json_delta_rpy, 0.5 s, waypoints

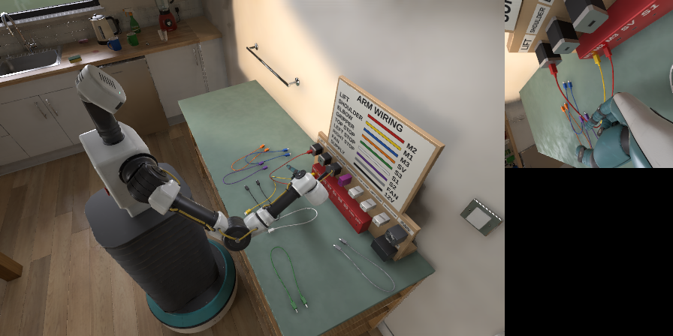R 553 -279 192, 1 100 2, 54 1 -84, 14, tips 14 26 124, 15 68 126, 7 43 74, -10 41 66, -22 39 60. Base. Camera -30 -841 1039, 39 57 -72, 79 -61 -6

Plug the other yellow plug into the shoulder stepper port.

{"arm": {"position": {"x": -69.7, "y": -9.4, "z": -26.7}, "rotation": {"roll": -10.4, "pitch": -22.5, "yaw": 27.3}, "grip": 0.14, "thumb": {"thumb_x": 0.1, "thumb_y": -0.1, "thumb_z": 0.0}, "index": {"index_x": -0.2, "index_y": -1.1, "index_z": 0.0}, "middle": {"middle_x": -0.1, "middle_y": 0.1, "middle_z": 0.3}, "ring": {"ring_x": 0.0, "ring_y": 0.1, "ring_z": -0.2}, "little": {"little_x": 0.2, "little_y": -0.1, "little_z": -0.1}}, "base": {"forward": 0.2, "left": -0.1, "turn_left": 0.0}}
